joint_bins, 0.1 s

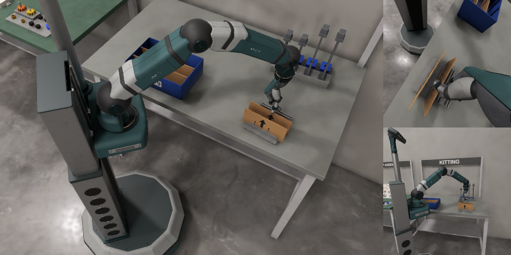R joints 2 47 72 59 -119, 666 -60 125, 29 -54 -79, -36 71 -61, 0, tips 51 55 113, 20 45 120, 5 40 64. Torso joints 666. Base. Camera 98 -779 1142, 17 57 -81, 96 -27 1

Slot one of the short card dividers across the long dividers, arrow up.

128 129 128 127 128 1 128 128 128 128 128 128 128 128 128 128 128 128 128
